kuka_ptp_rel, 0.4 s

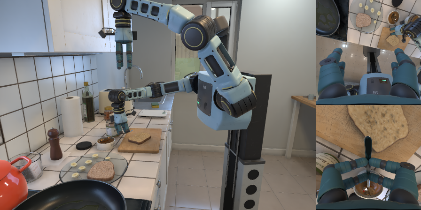R joints 73 30 -74 82 -103 99 122, 513 -144 51, -8 -3 -100, -31 95 -1, 1, tips 19 -9 109, 19 8 108, -19 7 107, -19 -8 108. L joints 151 2 -137 51 -22 107 -58, 471 88 444, 0 0 -100, 0 -100 0, 112, tips 19 66 131, 19 -66 131, -19 -66 131, -19 66 131. Torso joints 747. Base. Camera 428 892 489, -10 -96 -25, -99 11 0

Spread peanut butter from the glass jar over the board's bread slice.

R: PTP_REL {A1 1.20, A2 4.53, A3 1.50, A4 7.67, A5 2.05, A6 2.66, A7 -1.04}
R: GRIP(0.5)
L: PTP_REL {A1 0.35, A2 0.13, A3 0.07, A4 0.48, A5 0.07, A6 -0.12, A7 0.19}
